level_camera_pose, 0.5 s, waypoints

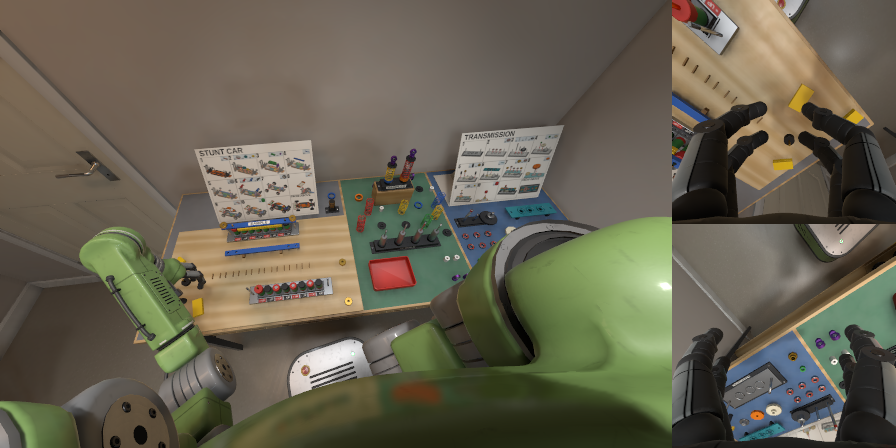R 517 615 170, 0 100 0, -90 0 44, 126, tips 18 -74 147, 18 74 147, -18 74 147, -18 -74 147. L -431 646 197, 0 100 0, -64 0 -77, 36, tips 19 26 147, 18 -26 147, -18 -26 146, -18 25 147. Base. Camera 792, 0 84 55, 100 0 0
R629654293500600500410500544126t500500500i500500500m500500500r500500500 L392661299500600500436500423036t500500500i500500500m500500500r500500500 B500500500

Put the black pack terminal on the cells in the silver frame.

R628653292500600500410500544126 L389663301500600500436500423036 B500499500
